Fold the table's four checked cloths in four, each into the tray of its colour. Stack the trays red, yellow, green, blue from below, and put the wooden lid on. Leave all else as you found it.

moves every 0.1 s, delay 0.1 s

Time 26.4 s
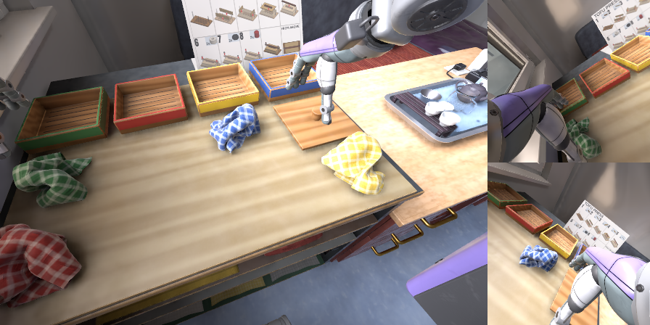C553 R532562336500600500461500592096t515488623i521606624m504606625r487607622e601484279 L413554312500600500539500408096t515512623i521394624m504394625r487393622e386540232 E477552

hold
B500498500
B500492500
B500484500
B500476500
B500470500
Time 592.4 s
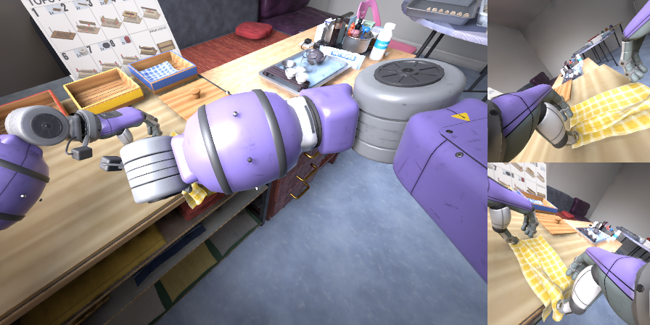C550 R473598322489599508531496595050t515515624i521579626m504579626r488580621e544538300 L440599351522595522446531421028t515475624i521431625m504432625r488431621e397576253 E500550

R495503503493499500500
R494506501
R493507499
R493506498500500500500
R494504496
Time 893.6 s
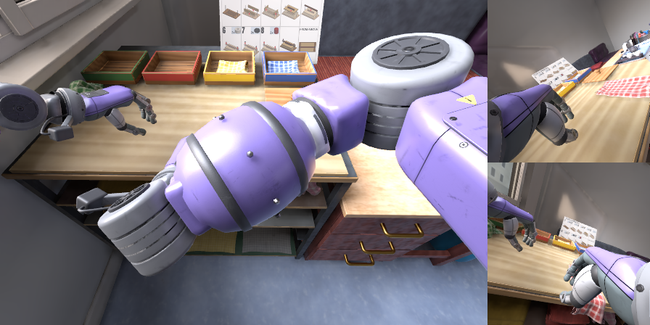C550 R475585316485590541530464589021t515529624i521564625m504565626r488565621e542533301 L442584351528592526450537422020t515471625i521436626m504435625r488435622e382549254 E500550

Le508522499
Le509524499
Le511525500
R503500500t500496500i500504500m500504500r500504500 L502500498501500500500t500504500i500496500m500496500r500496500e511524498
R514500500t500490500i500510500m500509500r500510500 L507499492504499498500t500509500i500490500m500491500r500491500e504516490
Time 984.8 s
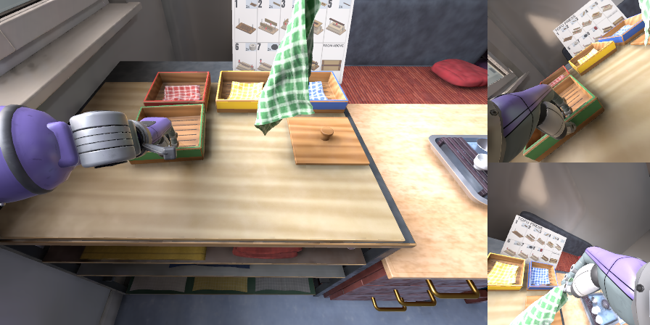C550 R525515344513597521553476581000t517544624i522553626m505543623r488547622e574494288 L456596339500599517497517402002t517459623i523441625m504442624r488442620e390540270 E500550

L498500497500504500500
L499500496500505500500
L499500497500505500500
L499500497500505500500
L499500498500504500500
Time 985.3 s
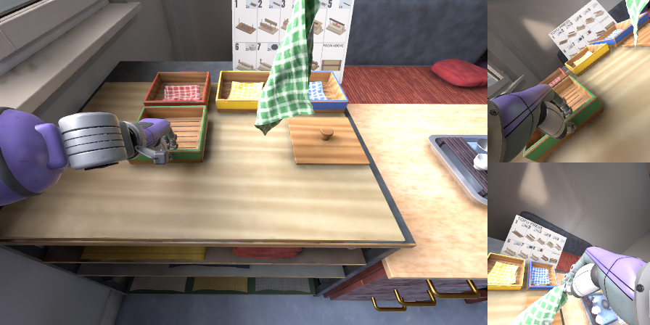C550 R525515344513597521553476581000t517544624i522553626m505543623r488547622e574494288 L456596337501599517490517402002t517459623i523441625m504442624r488442620e388540267 E500550

hold
hold
Lt498485494i497514495m500503499
Lt499495498i499505498m500501499
Lt500501500i500499500m500499500r500499500
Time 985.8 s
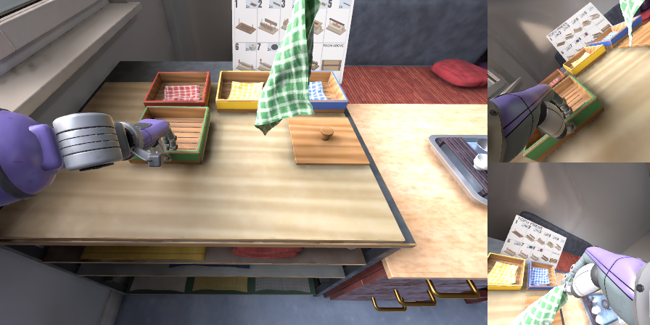C550 R525515344513597521553476581000t517544624i522553626m505543623r488547622e574494288 L456596337502599517487517402002t517459623i523441625m504442624r488442620e387539266 E500550

Li501498500m500499500r500498500
Lt500501500i501498500m500498500r500497500
Lt500502500i501498500m500497500r500497500
Lt500508500i501495500m500494500r500494500
Lt499513500i499492500m500492501r500491501
Li498495500m500494501r499493501
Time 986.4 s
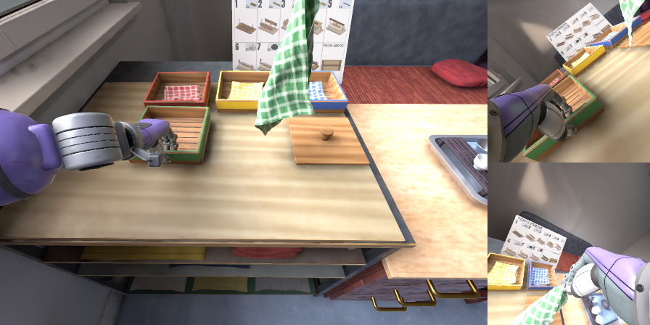C550 R525515344513597521553476581000t517544624i522553626m505543623r488547622e574494288 L456596337502599517487517402014t517465624i524436625m504436624r488436620e387539266 E500550

Lm500497501r499497501
Li499500500
hold
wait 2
R500500501498501499500 L500491500
R500500502497502498500e494493498 L500480500e498488499
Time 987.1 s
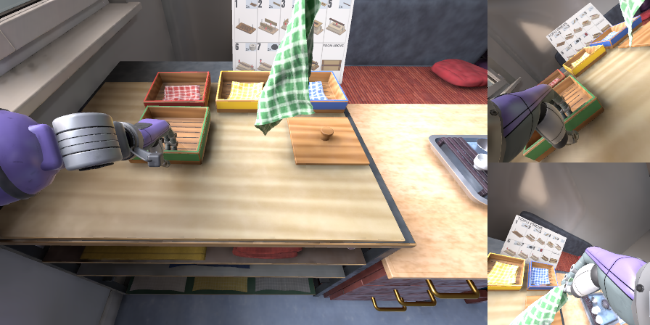C550 R525515344513597521553476581000t517544624i522553626m505543623r488547622e574494288 L456596337502599517487517402027t515474624i521432625m504432625r487431621e387539266 E500550

R500500504495503497500 L500469500
R500500505494503496500e487490499 L500465499500500499500t500499501i500502500m500502500r500502500
R501500506494504495500e485492500 L500467500500499496500t500498500m500501500
R500499505494504495500 L501473500500498491500t500491498i499506498m500503499
R500500504494503496500 L503478500500497487500t500498500i500502500m500501500
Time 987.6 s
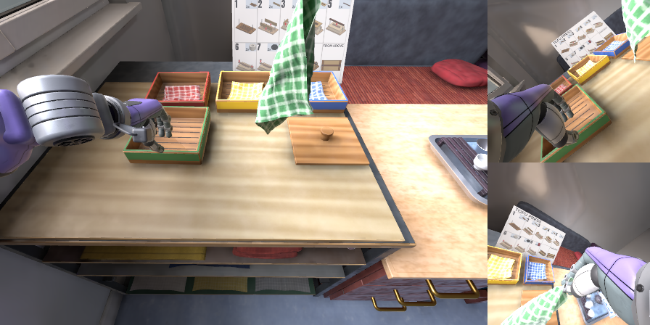C550 R525516345519597511556479580000t517544624i522553627m505543623r488547622e568490288 L456582337504598517488518402025t516474624i521433625m504433625r487433621e385533265 E500550

R500500504494503496500 L505480500500496485500t499501501i500499500
R501501505495503496500e486494500 L508483499499496484500
R500501505495503496500e485493499 L511485499499496483500
R500500504495503497500e485493499 L512487499500496483500
R500500504494504496500e484495499 L513489498500496483500
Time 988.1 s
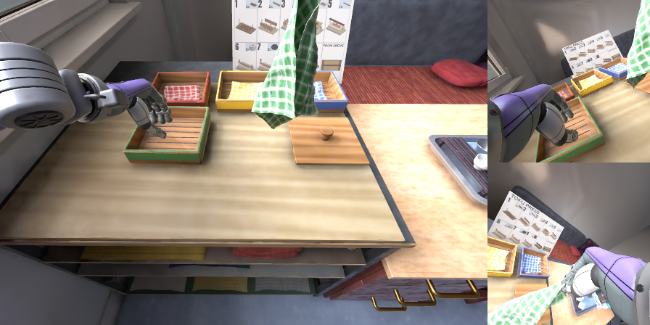C550 R526516347527596500559484579000t517544624i522553627m505543623r488547622e561488288 L460572336528594517499518402024t515473625i521434625m504434625r487433621e383532261 E500550

R501500504495504496500e484495499 L512489498500496484500
R500500504495503496500e484496499 L512490498499496484500
R500500504495503497500e484497499 L512491498499496483500
R500499504496503497500e485498499 L511491498500496483500
R501500504496502497500e485499500 L510493498500496484500
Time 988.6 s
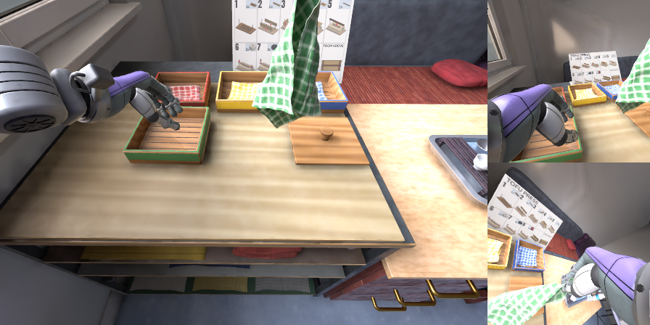C550 R526516349532594489563488577000t517544624i522554627m505543623r488547622e552486288 L467566335554582519511516402024t515473625i521434625m504434625r487433621e382533259 E500550

R500500503495502497500e484500500 L511492498500496484500
R500500503496503497500 L511493497499496484500
R500500504496503497500e483501500 L511493497499496483500
R500501504496502497500e482501501 L511495497500496483500
R501500504495502497500e481502500 L512496497500496484500
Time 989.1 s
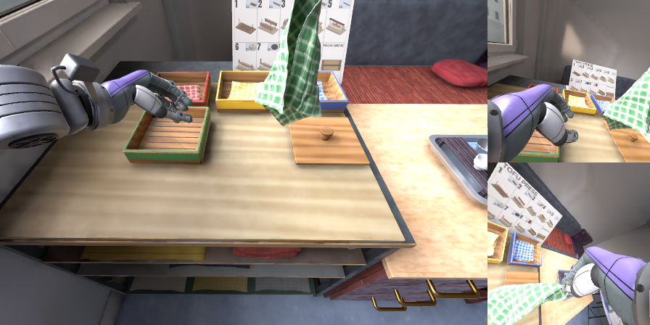C550 R526516350536591480566490574000t517545624i522554627m505543623r488547622e544486288 L474561334574564523522510403024t515473625i521434625m504434625r487433621e381536257 E500550

R501501503495503496500e480504500 L513496497500496483500
R500500503496503496500 L512496497500496484500
R500500503497502497500t504539475 L510498497500497487500
R500500502498501498500 L508499498500498490500
hold
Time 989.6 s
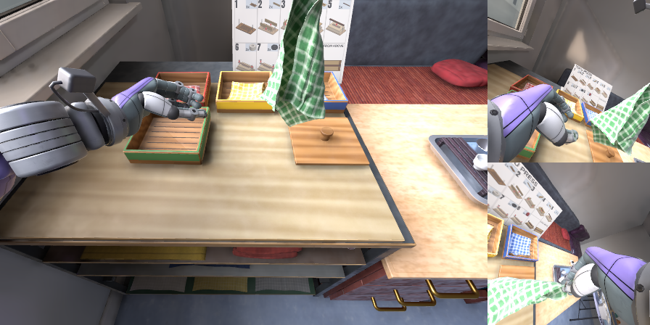C550 R527516352540587472569492572000t517545624i522554627m505543623r488547622e535489289 L480559333586543528530503405024t515473625i521434625m504434625r487433621e382543257 E500550

R500500500
hold
hold
L500500500
R500500500499501500500
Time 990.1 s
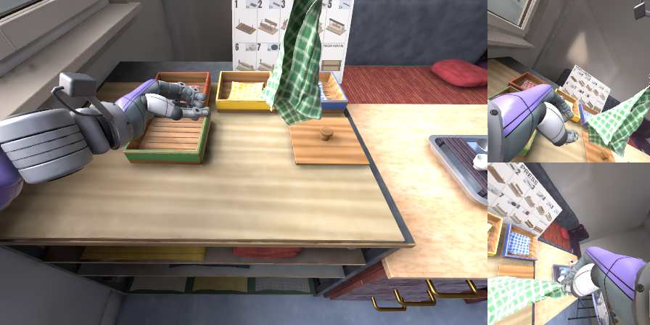C550 R527516352541586470569492572000t517545624i522554627m505543623r488547622e534490289 L481558333588537529531501405024t515473625i521434625m504434625r487433621e383544257 E500550

hold
hold
hold
hold
hold
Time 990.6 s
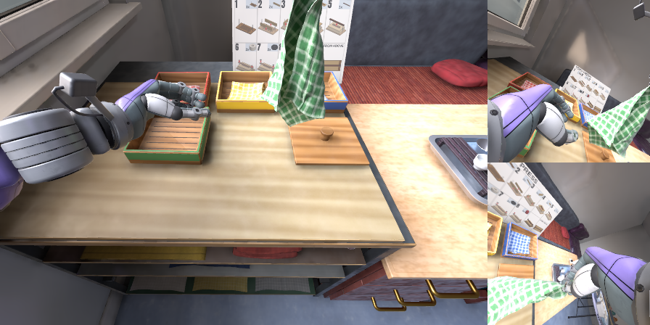C550 R527516352541586469570493571000t517545624i522554627m505543623r488547622e533490289 L481558333588538529531501405024t515473625i521434625m504434625r487433621e383544257 E500550

hold
hold
hold
hold
hold
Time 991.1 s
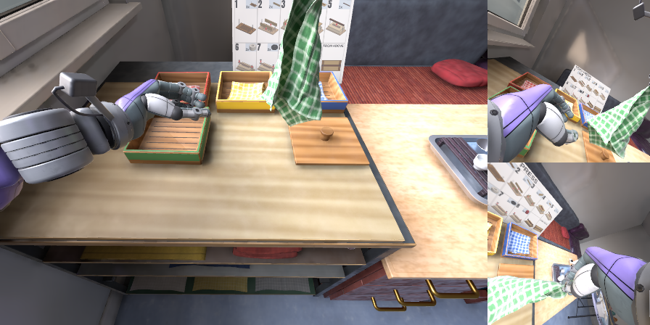C550 R527516352541586469570493571000t517545624i522554627m505543623r488547622e533490289 L481558333588538529531501405024t515473625i521434625m504434625r487433621e383544257 E500550

hold
hold
hold
hold
hold
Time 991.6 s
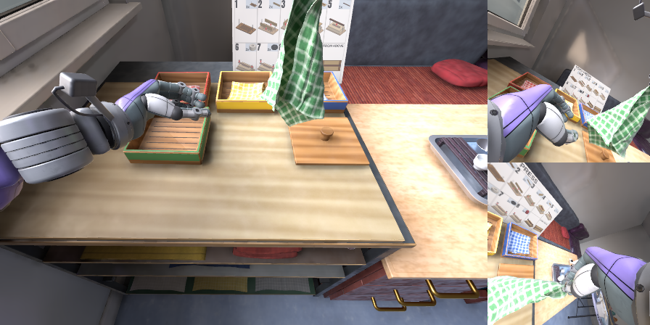C550 R527516352541586469570493571000t517545624i522554627m505543623r488547622e533490289 L481558333588538529531501405024t515473625i521434625m504434625r487433621e383544257 E500550

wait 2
B498502494
B494506484
B490511472
L499500499500500499500 B486516460
L499500499 B482521449
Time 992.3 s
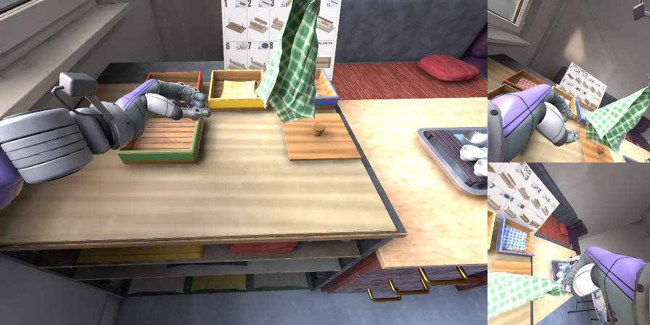C551 R527516352541586469570493571000t517545624i522554627m505543623r488547622e533490289 L481558333588538529531501405024t515473625i521434625m504434625r487433621e382544257 E500550

B479525440
B477528433
B475530427
B473532422
B472533419
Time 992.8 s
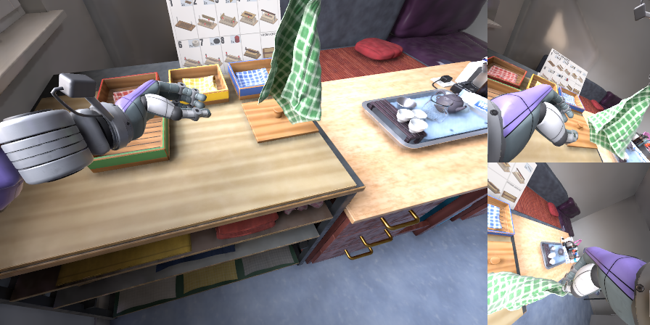C550 R527516352541586469570493571000t517545624i522554627m505543623r488547622e532490291 L481558333588537529531500405024t515473625i521434625m504434625r487433621e382544255 E500550

B472535416
B473534419
B474533422
B475531425
B477528431
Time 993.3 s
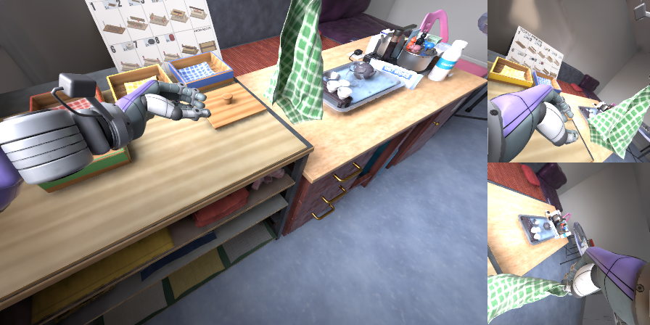C550 R527516352541586469570493571000t517546624i522554627m505543623r488547622e532490291 L481558333588537529531500405024t515473625i521434625m504434625r487433621e383544255 E500550

B479525438
B482520449
B486516459
B490512470
B494507482
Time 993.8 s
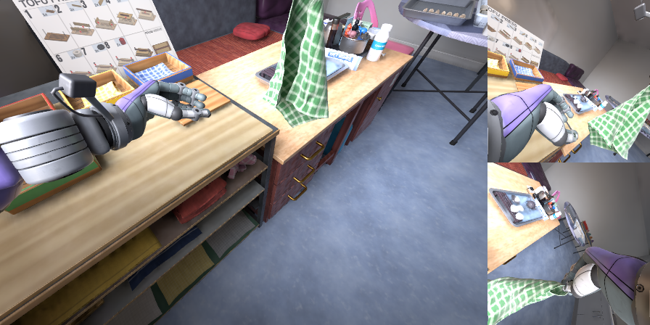C550 R527516352541586469570493571000t517546623i522554627m505543623r488547622e533490290 L481558333588537529531500405024t515473625i521434625m504434625r487433621e383544256 E500550

hold
hold
hold
hold
hold
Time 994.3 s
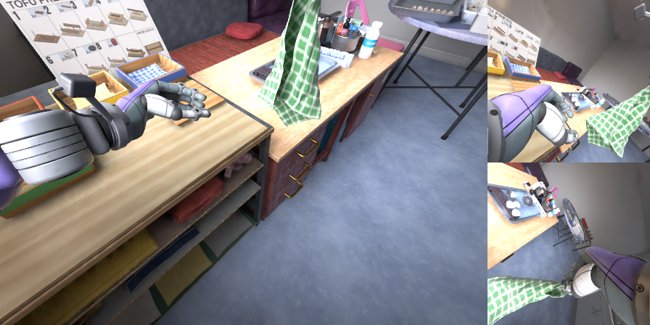C550 R527516352541586469570493571000t517546623i522554627m505543623r488547622e533490289 L481558332588537529531500405024t515473625i521434625m504434625r487433621e382544257 E500550

hold
hold
hold
hold
hold
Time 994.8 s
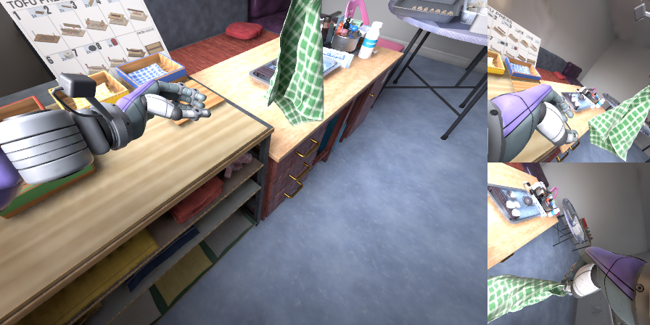C550 R527516352541586469570493571000t517546623i522554627m505543623r488547622e533490289 L481558333588537529531500405024t515473625i521434625m504434625r487433621e382544257 E500550

hold
hold
hold
hold
hold
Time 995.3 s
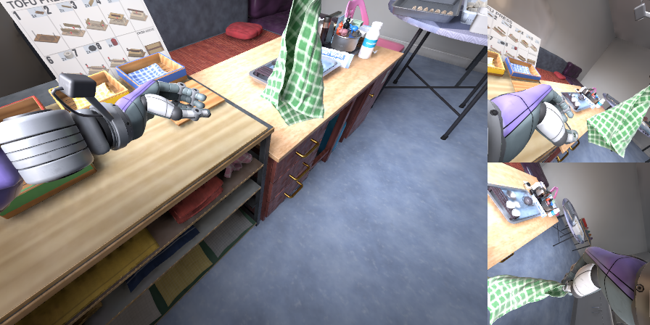C550 R527516352541586469570493571000t517546623i522554627m505543623r488547622e533490289 L481558333588537529531500405024t515473625i521434625m504434625r487433621e383544257 E500550

hold
hold
hold
hold
hold
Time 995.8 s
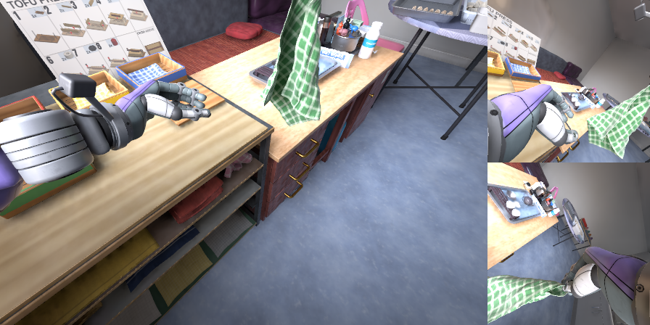C550 R527516352541586469570493571000t517546623i522554627m505543623r488547622e533490289 L481558333588537529531500405024t515473625i521434625m504434625r487433621e383544257 E500550

hold
hold
hold
hold
hold
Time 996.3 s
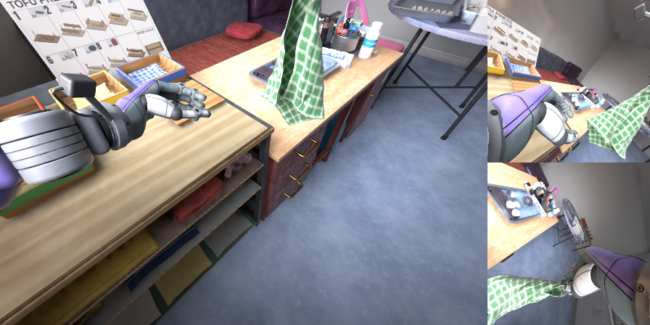C550 R527516352541586469570493571000t517546623i522554627m505543623r488547622e533490289 L481558333588537529531500405024t515473625i521434625m504434625r487433621e383544257 E500550

hold
hold
hold
hold
hold
